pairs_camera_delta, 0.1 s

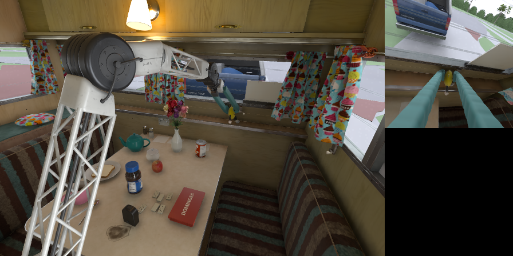R 255 -124 1187, 47 34 82, 87 1 -50, 37. Camera 639, 2 -91 -41

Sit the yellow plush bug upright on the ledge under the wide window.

position x=-9 y=+8 z=+8 rotation rx=+0.2 ry=-0.3 rz=+0.7 grip=-2
